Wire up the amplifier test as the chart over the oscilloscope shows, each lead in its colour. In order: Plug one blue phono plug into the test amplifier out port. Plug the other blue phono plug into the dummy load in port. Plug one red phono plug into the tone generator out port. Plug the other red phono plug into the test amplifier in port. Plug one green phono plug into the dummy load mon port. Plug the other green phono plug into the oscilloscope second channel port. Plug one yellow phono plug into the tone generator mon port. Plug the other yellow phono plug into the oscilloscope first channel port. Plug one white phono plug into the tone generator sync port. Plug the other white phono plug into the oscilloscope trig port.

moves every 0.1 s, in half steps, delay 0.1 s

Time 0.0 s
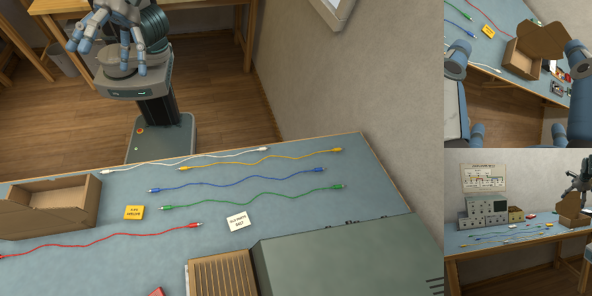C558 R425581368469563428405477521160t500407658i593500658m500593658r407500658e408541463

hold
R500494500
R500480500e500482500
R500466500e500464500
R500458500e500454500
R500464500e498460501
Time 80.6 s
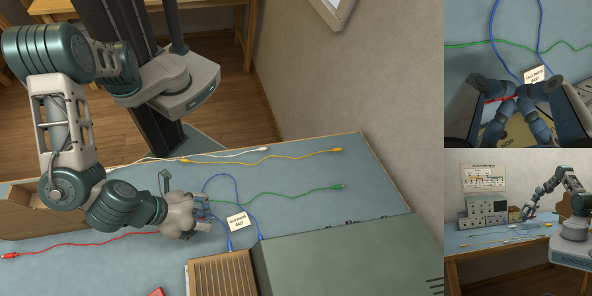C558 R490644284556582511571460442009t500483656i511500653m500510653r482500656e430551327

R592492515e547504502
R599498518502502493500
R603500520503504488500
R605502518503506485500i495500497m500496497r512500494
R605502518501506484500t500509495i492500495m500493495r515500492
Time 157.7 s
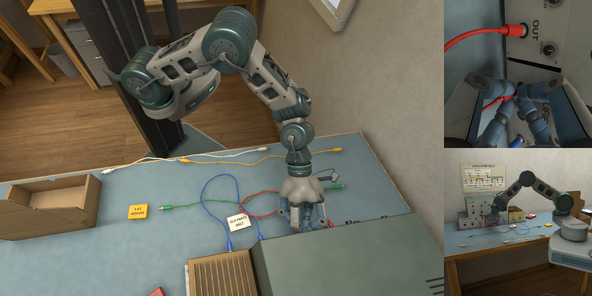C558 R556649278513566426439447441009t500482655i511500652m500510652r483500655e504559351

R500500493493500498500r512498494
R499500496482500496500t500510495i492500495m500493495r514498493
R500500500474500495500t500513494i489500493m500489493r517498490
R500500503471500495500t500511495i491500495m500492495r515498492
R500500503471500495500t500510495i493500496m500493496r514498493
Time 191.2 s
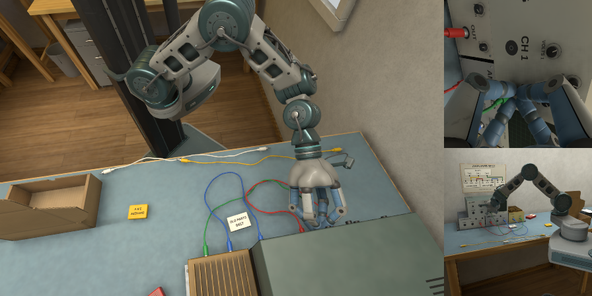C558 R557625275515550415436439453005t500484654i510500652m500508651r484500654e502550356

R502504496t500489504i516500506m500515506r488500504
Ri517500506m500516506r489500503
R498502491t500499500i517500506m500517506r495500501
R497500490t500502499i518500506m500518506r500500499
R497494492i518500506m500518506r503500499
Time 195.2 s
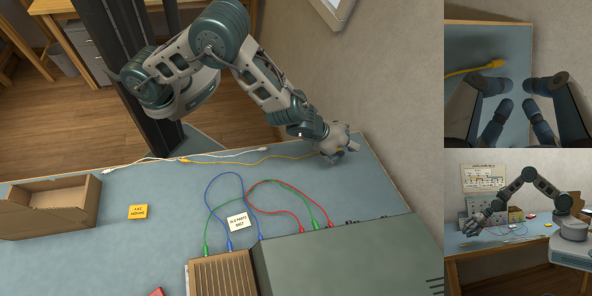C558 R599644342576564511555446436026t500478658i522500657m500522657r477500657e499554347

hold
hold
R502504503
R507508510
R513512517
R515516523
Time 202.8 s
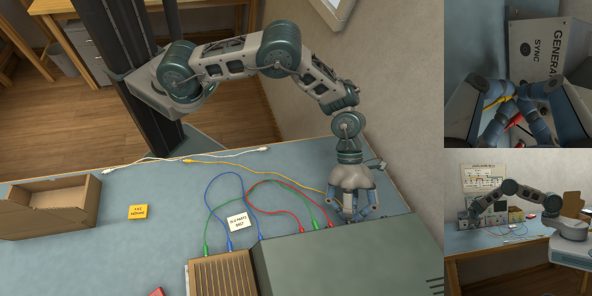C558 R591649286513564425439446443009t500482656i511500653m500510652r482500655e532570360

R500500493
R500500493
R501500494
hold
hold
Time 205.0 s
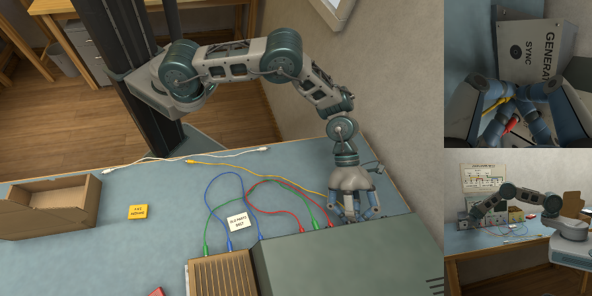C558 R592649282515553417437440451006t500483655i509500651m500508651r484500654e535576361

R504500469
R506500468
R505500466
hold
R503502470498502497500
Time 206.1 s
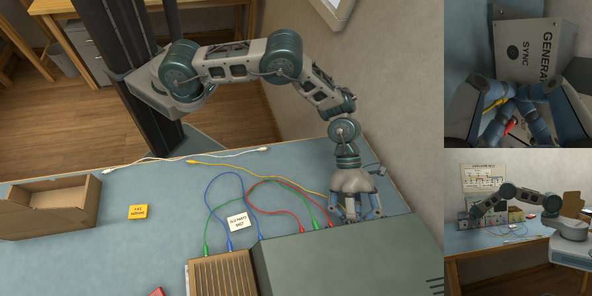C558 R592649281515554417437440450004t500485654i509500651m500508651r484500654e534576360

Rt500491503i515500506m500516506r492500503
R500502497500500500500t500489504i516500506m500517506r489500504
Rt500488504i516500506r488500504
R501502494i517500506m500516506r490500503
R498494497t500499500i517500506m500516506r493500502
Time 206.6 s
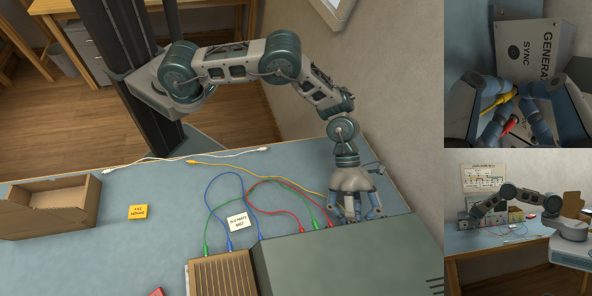C558 R593649282515553417437440451022t500474657i515500653m500515653r476500657e534576361

R494486502t500502500i518500506m500517506r499500501
R491474512i517500506m500517506r502500500
R487464523i514500505m500514505r504500499
R478456537
R469452549500504500500t500504500i494500500m500498501r505500499
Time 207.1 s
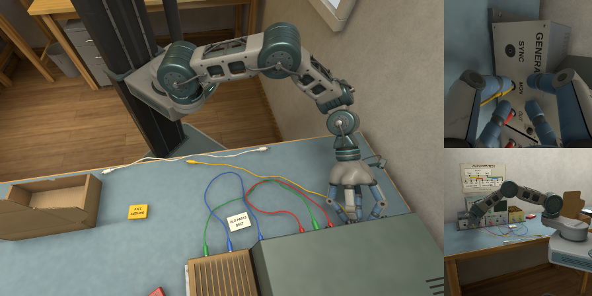C558 R592644286515553416437440451037t500474658i533500659m500530659r472500658e533572363

R461454555500510500500t500506498i485500495m500486495r509500497
R451460555503518500500t500503500i488500497m500489497r503500500
R443468551504526502500t500506497i486500494m500485494r509500496
R438476547504534502500t500499501i499500500m500499500r498500501
R436484544503540500500i500500501m500500501r498500501
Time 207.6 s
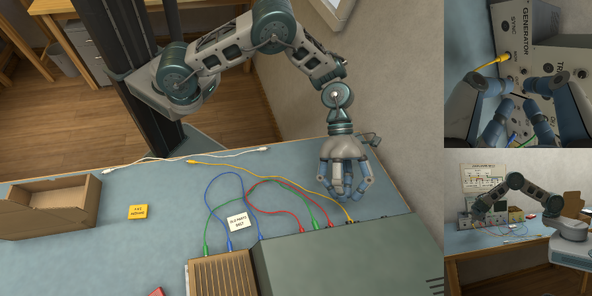C558 R580633298506554416432441458024t500479657i522500657m500522657r479500656e527560371

R432488539503542500500i503500502
R428494535504542502500
R429498532504542502500
R429500532503542500500e514492512
R427500530504542499500e516482508
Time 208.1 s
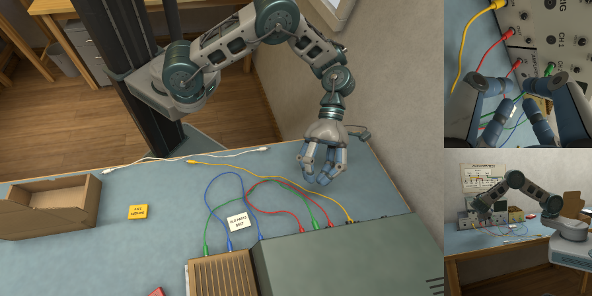C558 R562630308477556420421442482025t500478658i522500658m500522658r478500657e529559376

R426500529504542499500e514478505
R426500529504542499500e511480502
R425502530503542500500
R425502530503542500500
R426502529504542499500
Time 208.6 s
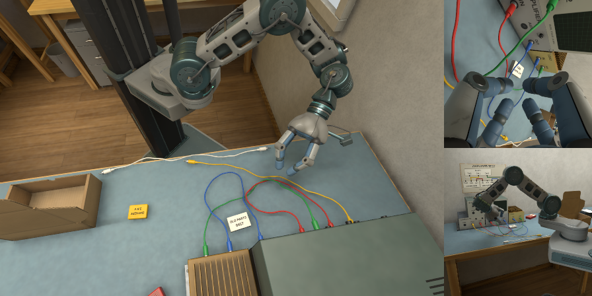C558 R543630316451558435418443510025t500478658i522500658m500522658r478500657e531554377

R426502529503542498500
R426504529503542498500
R425506527503542498500
R425508527503542498500
R425510527503540498500
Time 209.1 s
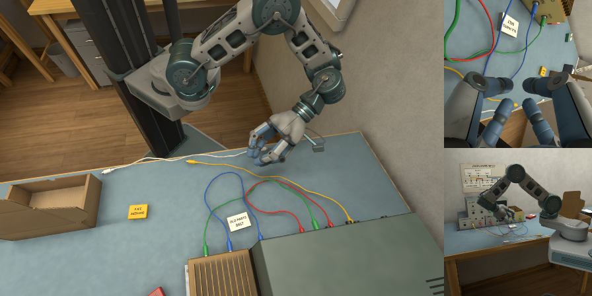C558 R523631324433561457426444537025t500478658i522500658m500522658r478500657e526551372

R426512529502540499500
R425516527502542499500
R428518525503542498500
R428520525503540498500
R431522525502538496500e421508462
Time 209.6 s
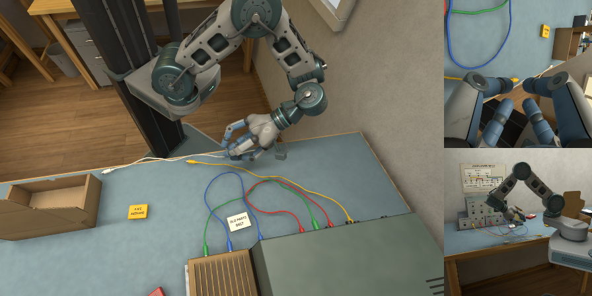C558 R506634331424562481441445559025t500478658i522500658m500522658r478500657e515549364

R433522524502536496500e412520467
R434524523502530496500
R440526523502522499500
R449524522502514499500
R459520516500508497500e448538514
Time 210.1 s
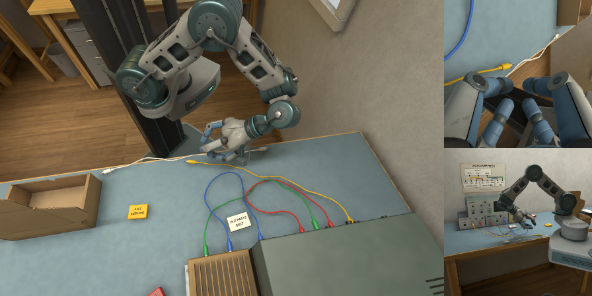C558 R487641339423563505460446574025t500478658i522500658m500522658r478500657e495552358

R471514512e467536515
R480510510502502499500e480524510
hold
R496502501
R500500500
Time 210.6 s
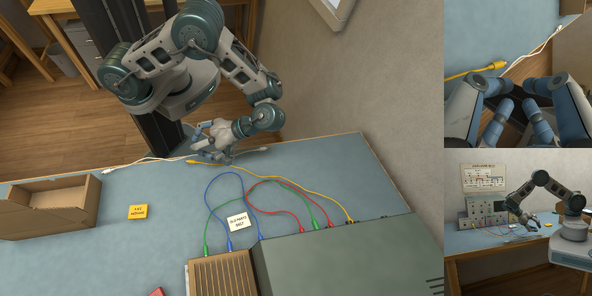C558 R480644342424564508463446575025t500478658i522500658m500522658r478500657e487558361

hold
hold
R495504496
R488508491
R482512486e492514496
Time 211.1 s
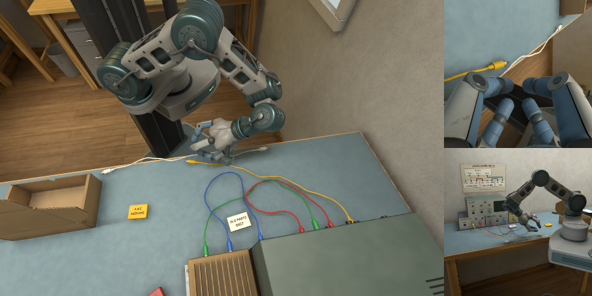C558 R479644342424564509463446575025t500478658i522500658m500522658r478500657e487558360

R478516484e490522497
R478518484e494526495
R478520484e494528495
R482522486e493530498
R484524489e493526498
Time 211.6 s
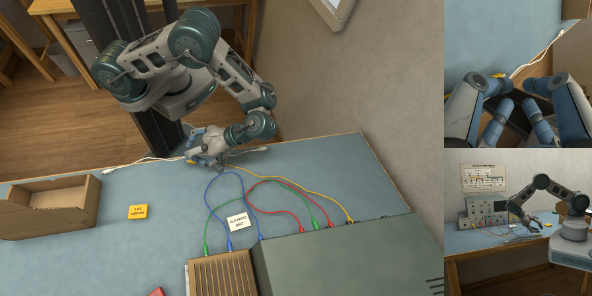C558 R474648338424564509463446575025t500478658i522500658m500522658r478500657e485564359

R488526491
R492528493
R496528498
R499526498
R500520500
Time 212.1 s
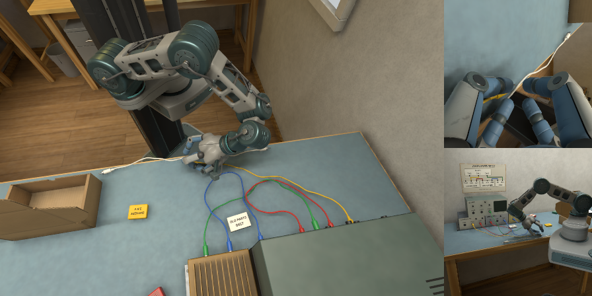C558 R471655336424564509463446575025t500478658i522500658m500522658r478500657e484570359

R500514500
hold
hold
Rt500499500i499500499m500499499
Rt500505498i490500496m500489496r508500497
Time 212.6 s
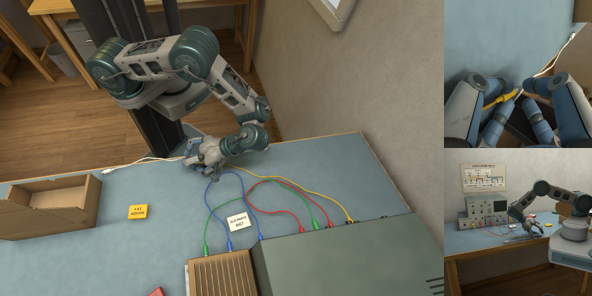C558 R471658336424564509463446575024t500479657i522500658m500522658r479500657e484573359

Rt500511495i481500491m500481491r517500492
Rt500517491i475500486m500474485r525500486
Rt500510495i489500494m500488493r516500492
Rt500505498i499500500m500499500r509500496
Rt500505498i498500499m500498499r511500495
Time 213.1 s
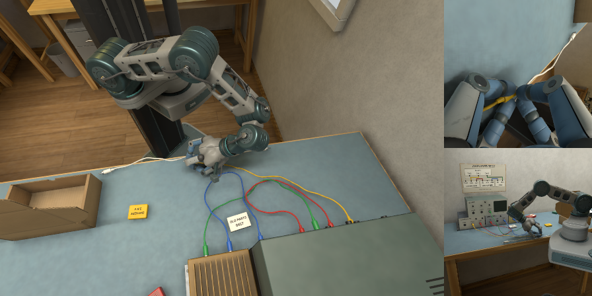C558 R471659336424564509463446575008t500482655i510500652m500509652r482500656e483573359

Rt500506497i496500498m500496498r512500494
hold
Ri496500498m500496498
hold
hold
R500494500
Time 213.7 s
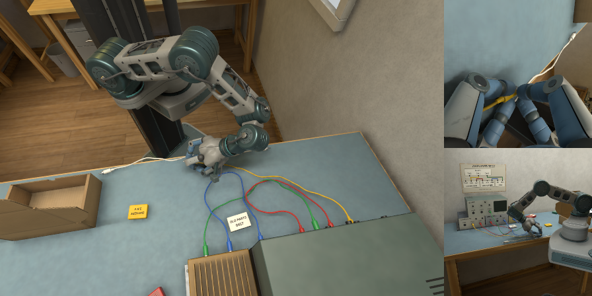C558 R471659336424564509463446575009t500482656i511500653m500510653r481500656e483573359

R500484503
R499472506
R498460507
R499444508
R499430508
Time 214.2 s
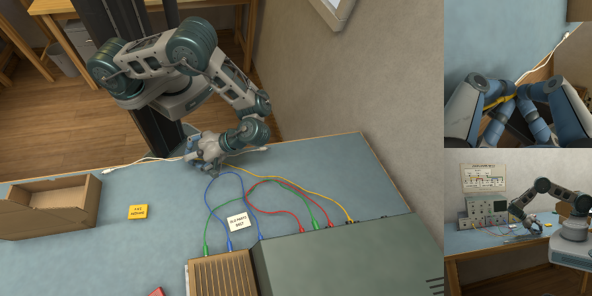C558 R471652337424565508462446575009t500482656i511500653m500510653r481500656e483568360

R502418506t500508496i493500496m500493496r515500492
R503412500501498502500t500510495i490500494m500490494r518500490
R507416492500492503500t500512494i487500492m500487492r521500488e509422496
R511426484500486503500t500514492i485500490m500485489r524500485e515430496
R517444472500482503500t500516491i482500488m500482488r527500483e521444494
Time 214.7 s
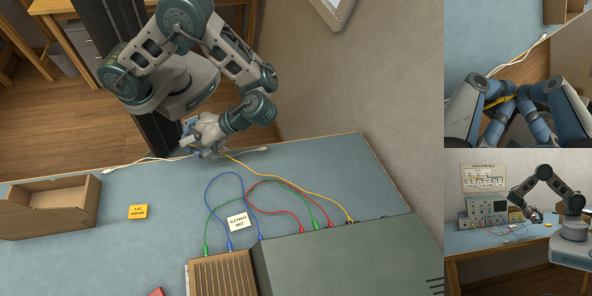C558 R472631337424565506459446574008t500483655i510500652m500509652r482500656e482550360

R521462461500478503500t500517491i481500487m500481487r528500482
R525478453500472503500t500517490i480500486m500480486r529500480e532472499
R530492447500468503500m500480485r530500480e533482500
R543498447500464500500e537494502
R556500452500462500500e542498508
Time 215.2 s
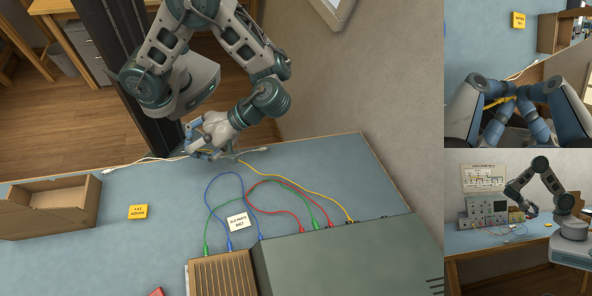C558 R478623325424564488444446563006t500483655i509500652m500509652r482500655e488540359

R565500463500460500500e544496514
R571500471498460501500t500518490i479500485m500479485
R574500479497460500500
R576500485499460498500
R577500492500460500500t500515492i482500488m500482488r527500482
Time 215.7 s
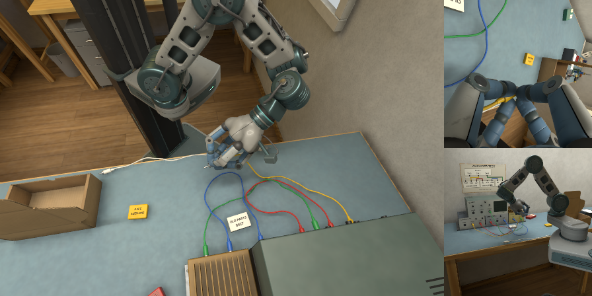C558 R496623316433564463426446540006t500484655i509500652m500508652r482500655e499540362

R576500495500462500500t500513493i485500490m500485490r524500485
R578500496500462500500t500507497i493500496m500493496r516501491
R576500497499462498500t500505498i497500498m500497498r513501493
R576500497499460498500m500496498r513501493
R575500496500460500500r513501493
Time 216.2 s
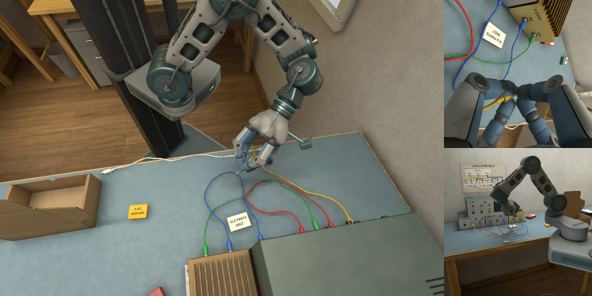C558 R516623314449564442417446512009t500482656i510500652m500510652r482500656e505541368

R575500496500462500500
R575500496500462500500
R575500496499462498500t500508496i494500496m500494496r515501492
R574500494500462497500t500510495i490500494m500490494r518501490
R575500493502462499500t500512494i487500492m500487492r521501488
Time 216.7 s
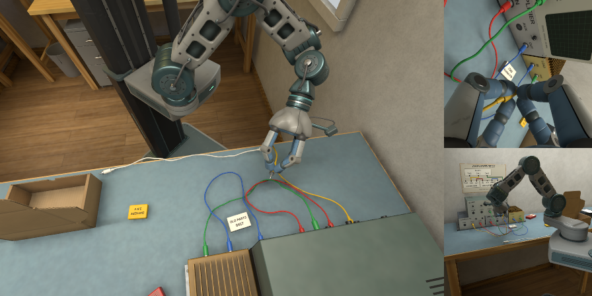C558 R537623312472564429418446483009t500482655i510500652m500510652r482500656e508542373

R576498490500460500500t500514493i484500490m500484490r525501485
R573500487499460498500t500516491i481500488m500481487r528501482
R571500484499462498500t500518489i479500485m500479485r530501479
R567502472500464500500t500518490i480500486r530501480
R564504461500466500500m500480486
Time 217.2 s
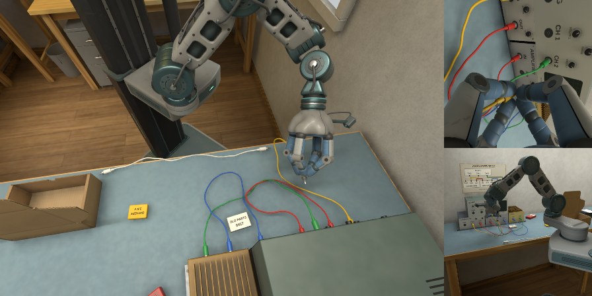C558 R555623309495564423427446459006t500483655i509500652m500509652r483500655e509542373

R554506446502472499500m500480485
R545506438500478497500
R533506435500486497500
R524506439
R513506447500498500500
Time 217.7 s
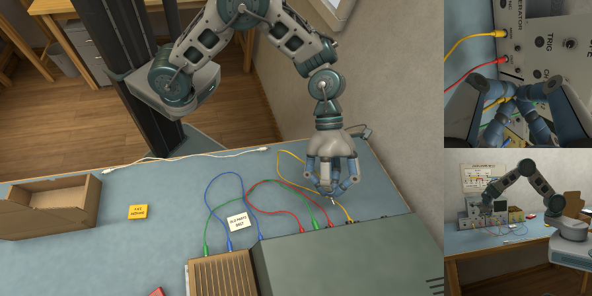C558 R570625294513564425438446443006t500483655i509500652m500508652r483500655e510544365

R507504457
R503502470t500515492i483500488m500483488r527501483
R501502479t500509495i490500494m500490494r519501489
Rt500505498i497500498m500497498r512501493
R500500497r512501493
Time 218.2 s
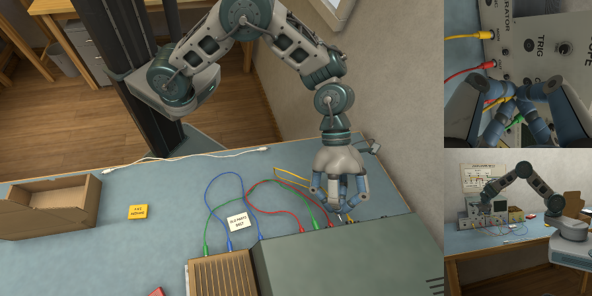C558 R571626285513564425438446443007t500483655i510500652m500509652r482500655e512547360

Ri495500497m500495497r513501493
Rt500507497r514501493
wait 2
R500500497
R501500492
R502500489
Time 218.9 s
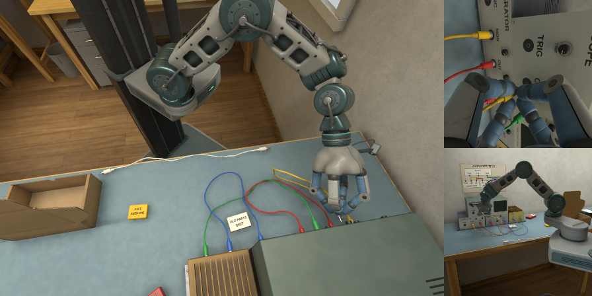C558 R571626285513564425438446443009t500482656i511500652m500510652r482500655e512547359

R503502488
R502500489
R503500490
R501500492
R502500493
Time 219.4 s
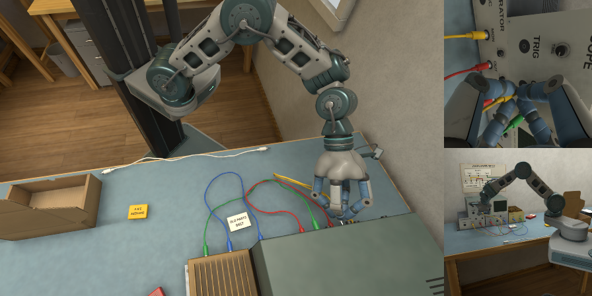C558 R572626282513564425438446443009t500482656i511500652m500510652r482500655e512548358

R501500494
R499500496
hold
hold
hold
